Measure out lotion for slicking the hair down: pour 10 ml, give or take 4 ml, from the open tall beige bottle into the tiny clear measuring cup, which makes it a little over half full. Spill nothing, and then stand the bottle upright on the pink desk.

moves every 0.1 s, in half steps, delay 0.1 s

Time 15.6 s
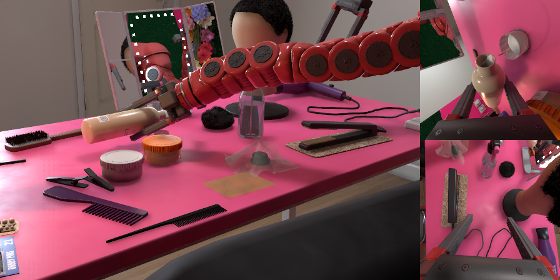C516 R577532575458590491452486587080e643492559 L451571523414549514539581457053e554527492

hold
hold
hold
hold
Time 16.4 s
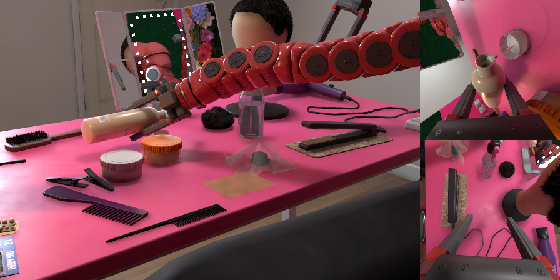C516 R577532575458590491452486587080e643492559 L451571523414549514539581457053e554527492

hold
hold
hold
hold
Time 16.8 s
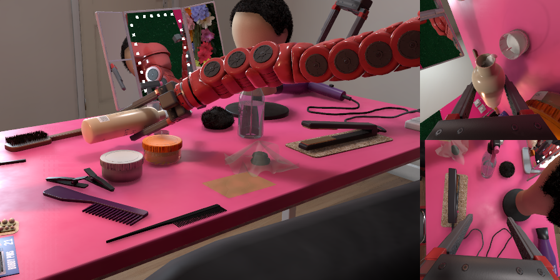C516 R577532575458590491452486587080e643492559 L451571524414549514539581457053e554527492

hold
hold
hold
hold
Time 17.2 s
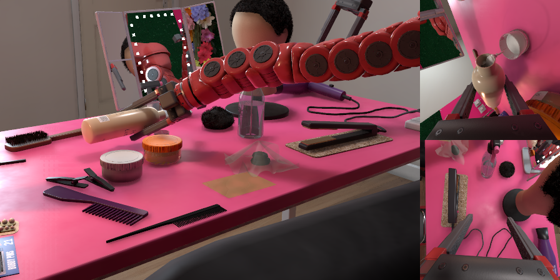C516 R577532575458590491452486587080e643492559 L451571524414549514539581457053e554527492

hold
hold
hold
hold
